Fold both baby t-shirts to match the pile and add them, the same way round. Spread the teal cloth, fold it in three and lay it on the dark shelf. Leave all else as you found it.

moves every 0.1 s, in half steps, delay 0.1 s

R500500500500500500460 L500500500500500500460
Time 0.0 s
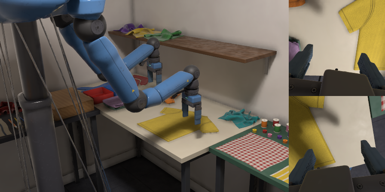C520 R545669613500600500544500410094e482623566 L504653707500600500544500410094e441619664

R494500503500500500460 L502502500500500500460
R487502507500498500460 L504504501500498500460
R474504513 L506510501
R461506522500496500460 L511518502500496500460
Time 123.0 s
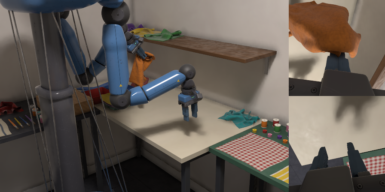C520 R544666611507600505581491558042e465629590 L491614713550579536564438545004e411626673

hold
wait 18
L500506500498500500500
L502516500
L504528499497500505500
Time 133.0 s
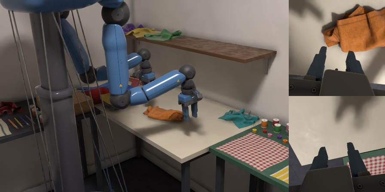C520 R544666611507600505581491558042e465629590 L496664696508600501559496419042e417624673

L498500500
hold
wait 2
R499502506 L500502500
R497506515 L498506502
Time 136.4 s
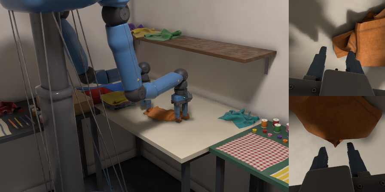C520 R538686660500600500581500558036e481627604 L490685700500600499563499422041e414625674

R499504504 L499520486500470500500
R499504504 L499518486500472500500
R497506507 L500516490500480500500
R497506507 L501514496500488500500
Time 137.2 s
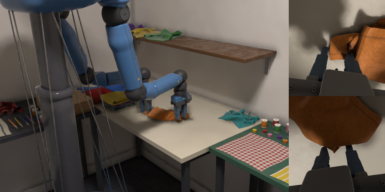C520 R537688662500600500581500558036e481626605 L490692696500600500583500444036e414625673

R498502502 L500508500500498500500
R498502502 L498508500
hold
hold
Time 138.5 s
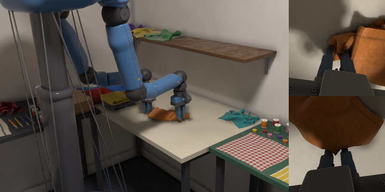C520 R537689663500600500581500558019e481626605 L492693694501600500583499445019e415625673

hold
hold
R502500500500500500491 L500508498500500502490
R500500500500500500491 L503506495500500502490
R500500502500500500491 L503506495498500502491
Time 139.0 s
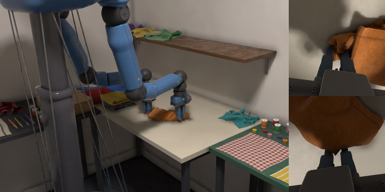C520 R537689663500600500581500558019e481626605 L492693694502600500583499445019e415625673

R500500502500500500493
R502500500500500500495 L498506498500500502495
R500500500498500500495 L498506498500500502495
L498508498500500502495
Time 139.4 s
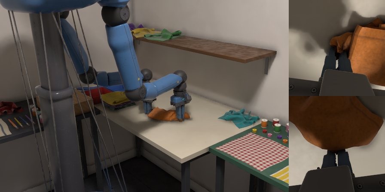C520 R537689663501600500581499558005e481626605 L493693694501600500584499445010e416624673

hold
hold
R502500500500500500490 L496506501498500502500
hold
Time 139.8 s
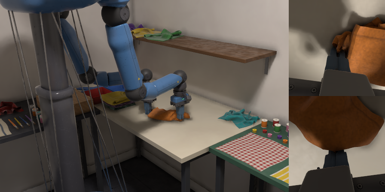C520 R537689663500600499581500558004e481626606 L493693694501600500584499445004e416624672

L498508500498500502490
hold
hold
R500500502
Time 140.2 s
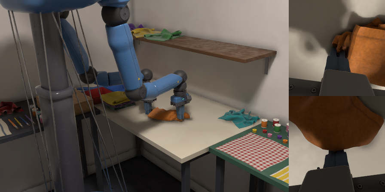C520 R537689663500600499581500558004e481626606 L493693694501600500584499445004e417624673

L496506501500502502500
R502494498 L496500503500504502500
R505488493502500500500 L497492505500506500500
R508482488 L499480506502512500500
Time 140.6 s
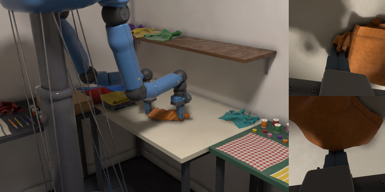C520 R537688662501600500581500558004e481626605 L493693694501600500583499444003e416624673

R509476484502502498500 L502470508504516497500
R511472482 L502464510504520497500
R514472479502502498500 L502464512504522497500
R516476479502504498500 L504468511504524497500
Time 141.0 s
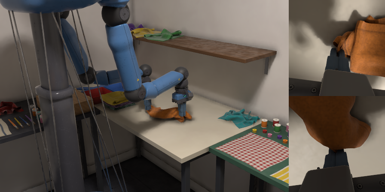C520 R539682659502600501582498557004e481627603 L493686696503600502574499433003e415625673

R516482479502504498500 L506476511504524497500
R516488479500504498500 L508482511504524499500
R516492479500506498500 L510488508504526499500
R520494478502506500500 L514490508504528499500
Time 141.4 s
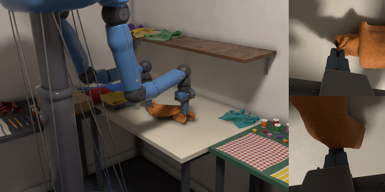C520 R543679655503600502584496555004e480627602 L495681698505600503562500422003e415625673

R524496475502508500500 L516492507506530499500
R526496475500510498500 L516492507506532499500
R528496474500510498500 L516494507506532501500
R530496474502510498500 L518494509506534501500
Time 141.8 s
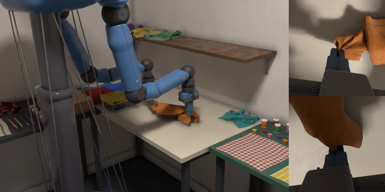C520 R548678649504600503587495549004e481627601 L499679700507600506540502408003e418624674

R530496474502512498500 L520492510506534499500
R531496472502512498500 L520494510506534499500
R531496472502512498500 L518496511508534498500
R532496474502512498500 L518496511508534500500
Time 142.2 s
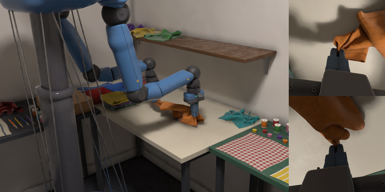C520 R555677643505600504591494541003e483627600 L503678702510599508514506401003e421623674

R528496478502512498500 L524494506506534499500
R526498479500512498500 L523496504504532499500
R526500479500512500500 L521498504504528499500
R525498481502510500500 L520498506506526499500
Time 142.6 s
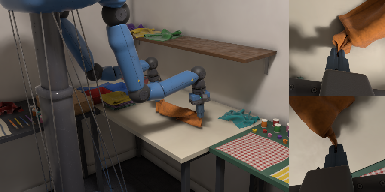C520 R561677638507600504594492532003e485626600 L508677703512599509489511401003e424621675

R521498482502510498500 L517500505504524499500
R519504482502510498500 L517502503502520500500
R519508484500510500500 L519508504504520501500
R522514486500510500500 L519514504504520501500
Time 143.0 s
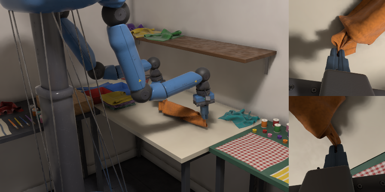C520 R566677634507600505596492525003e488626599 L513677704514598510472513405003e427620676

R520520486500510500500 L519520502502518502500
R518522486500510500500 L519522502502516502500
R516520487500510500500 L516522501502514502500
R512516489 L511516502502510502500
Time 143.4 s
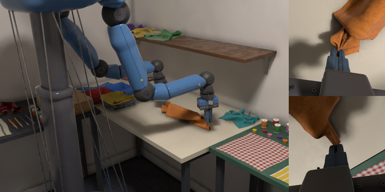C520 R570682631507600505598492518003e491625599 L517682705515598509459515410003e431617677

R507512495500504498500 L504512501
R504506497 L502506502502502500500
hold
hold
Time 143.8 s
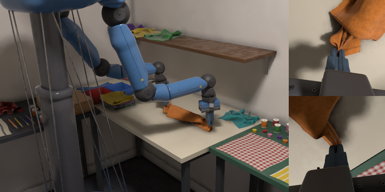C520 R571684630508600505599492515003e492625599 L519684704515598510455515412003e434616677

hold
R502492500500500498500 L498494502
R504486501501500496500 L501488504502498498500
R507478505505500493500 L505478507505498495500
R512468508506500491500 L508468511507500493500
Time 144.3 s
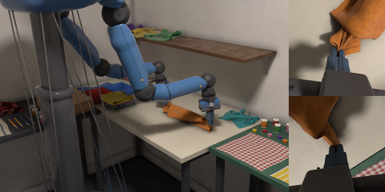C520 R572683630509599506598490515003e491625599 L519683705516598510455516412003e433616677

R514460509508500488500 L511460512507500493500
R516454511509500486500 L513456514508498490500
R519450513511500484500 L515452513510498490500
R519448513511500484500 L515450513510498490500
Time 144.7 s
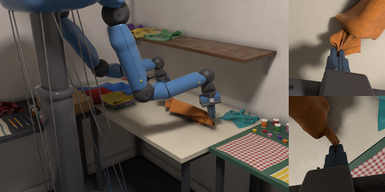C520 R575675633517598512597481514003e490625599 L522675707522596515456523413003e432617677

R519450513511500484500 L515450513508498488500
R518452511509500484500 L513454514508500490500
R516458509508500486500 L511458512508500490500
R514464509508500488500 L510464510507498493500
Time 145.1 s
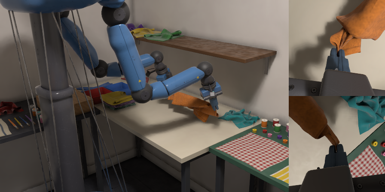C520 R579664635528594520594469512003e489626598 L526664709530593521459532415003e432618676

R509474506506500491500 L508474509505498495500
R507482503 L505482507503498495500
R504490501502500498500 L501492504
hold
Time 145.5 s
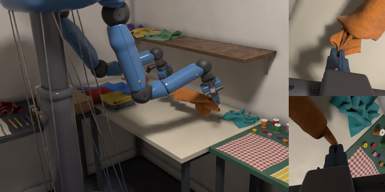C520 R581659637534591524592463511003e488626598 L528658710534591524460537416003e432617676

L496498503
hold
hold
hold
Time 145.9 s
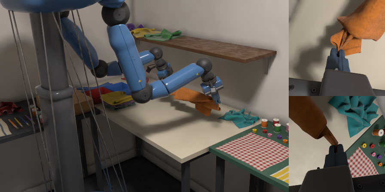C520 R581658637534591525592462511003e489626598 L528658711535591524461537416003e432618676

hold
hold
hold
hold
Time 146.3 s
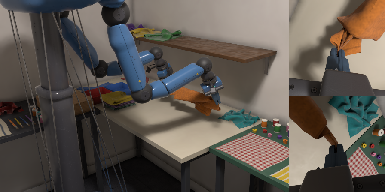C520 R581658637534591525592462511003e489626598 L528658711535591524461537416003e432618676

hold
hold
hold
hold
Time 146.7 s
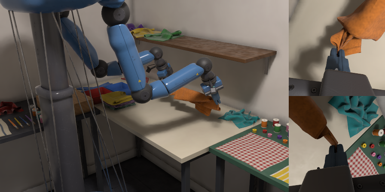C520 R581658637534591525592462511003e489626598 L528658711535591524461537416003e432618676

hold
L498500502
R505502505500502498500 L503504507
R512506510 L511508512502500500500
R521514516502500498500 L518514519
R528520519501500496500 L525518524504498497500
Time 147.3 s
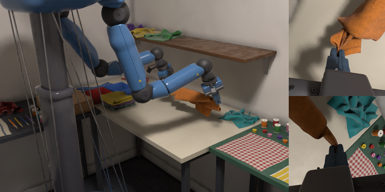C520 R582658638535591525592462510003e489626598 L529658711535591524461537416003e433617677

R531522523501500496500 L529522525503498495500
R530524521503500495500 L527526523503498495500
R523524516503500495500 L522524520
R516524511501500496500 L513524514504498497500
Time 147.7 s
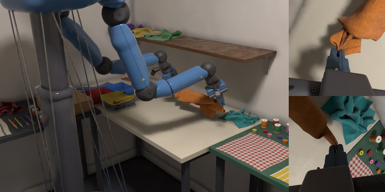C520 R588663642536590526591460510003e494624600 L535663716537589525461540417003e437614679

R507524505 L505524507
R500524500498500500500 L496526501500500502500
R495522497496500503500 L493524497497500505500
R493520495497500505500 L491524498497498505500
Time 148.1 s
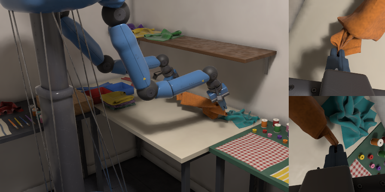C520 R591670644537589527591459510003e495624601 L538669718538589526462541417003e439612680

R490518492497500505500 L487520496497498505500
R486514489495500505500 L482514491495498507500
R479512484493502507500 L477512486494498509500
R474510481491502508500 L472510483494500509500
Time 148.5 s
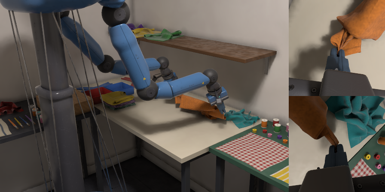C520 R589674643534591524592463511003e494624601 L536674716534591524460536416003e440612680

R471510477492500510500 L468510482494500509500
R469510477492500510500 L468512480494498511500
R471510477492500510500 L470512479494498511500
R471510479492500510500 L470510479492500510500
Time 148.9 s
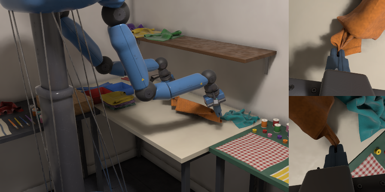C520 R583676638527594519595470512003e492625600 L530676712527594519458529414003e437614679

R473512479494500509500 L470514481494500509500
R476514480493500507500 L473516485494498509500
R476516480493500507500 L473514485494498509500
R476516482493500507500 L473516485496500509500
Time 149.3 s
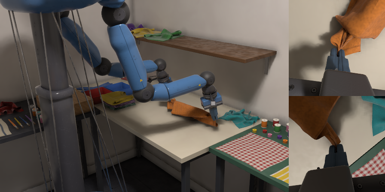C520 R577679634520597514597478514003e490625599 L524679708521597514456522413003e435615678

R476516482493500507500 L475518485496500509500
R479516484493500507500 L477518484495498507500
R481518485493500507500 L479518488495498507500
R485518487495500507500 L482518491496498509500
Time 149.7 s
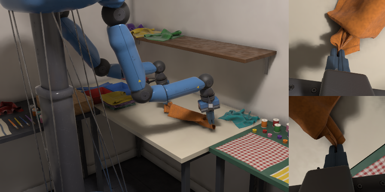C520 R572683631515598510598484515003e488626598 L519683704515598510455516412003e434616677

R488520490495500507500 L484520493496500509500
R490522492493500505500 L487522494495500507500
R493518493495500505500 L491520498495498505500
R495514497497500505500 L494514499497498505500
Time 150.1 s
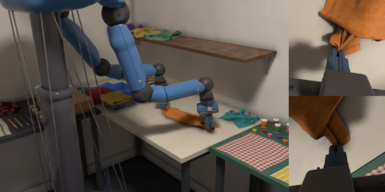C520 R569687628510599506598489515003e488626598 L516687702510599506454510412003e434616677

L494508499
R498502498
hold
hold
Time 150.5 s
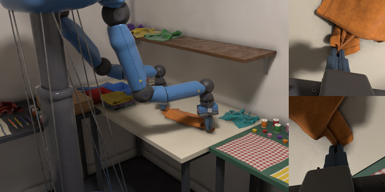C520 R569689628507600505598492515003e489626598 L516689702508600505454508412003e435615678

hold
R502498498498500500533 L496500503500500502533
L496498503
R502496498 L497496505
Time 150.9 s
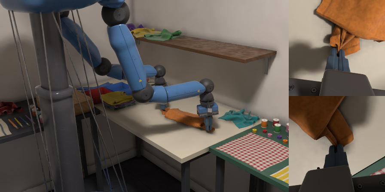C520 R569689628507600505599492515003e489626598 L516689702508600505454508412003e436615678

R501494496 L497496505
R502492498 L496492503
R500490500500498500500 L496490503
R500482502502496498500 L498484502500500498500
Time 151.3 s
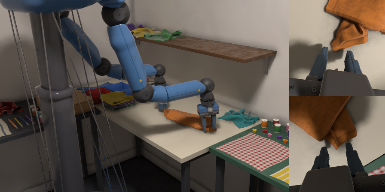C520 R569688627507600505598492515036e490626598 L515688702507600505454508412036e435615678

R500476502502492498500 L498476502502502498500
R500472502502490498500 L501472504502504498500
R503470504501488496500 L503470506504504497500
R505474503501486496500 L503472506504504497500
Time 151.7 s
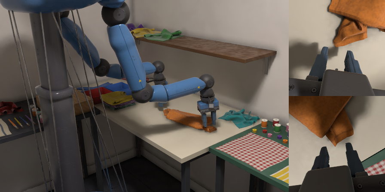C520 R570683628509599506597490521036e489626598 L515683703509599506452510413036e433616678

R505480505501484496500 L505478503504506497500
R509484513501482494500 L509486504504508497500
R512490522500480492500 L515490505505510495500
R519492537500474490500 L524492506507512495500
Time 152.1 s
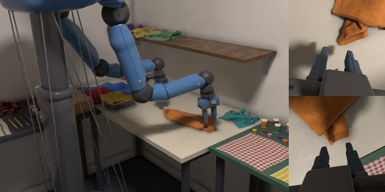C520 R571678630513599508593485534036e489626598 L517679704512599508448514416036e433617677

R524494552500470490500 L531494504507514495500
R528494562500468490500 L538494505509516494500
R531494565500466488500 L540494505509516494500
R529494564500470488500 L538494505507514495500
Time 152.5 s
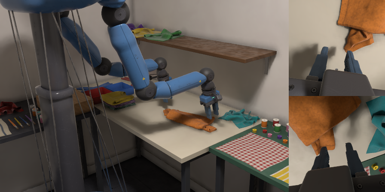C520 R577677642518598512581478555036e493624602 L524677705518598513440521423036e436615677

R526496558500474490500 L533496504507514495500
R519496543501480494500 L525498501506510497500
R512496528501486496500 L516498499504506497500
R505498513 L508498500502504498500
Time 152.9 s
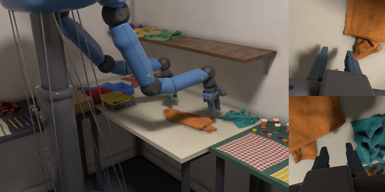C520 R582677653522596515568474569036e498622607 L531677706522596515434526430036e441612678

hold
hold
R500498500
hold
R498500502 L498498500 B501500499
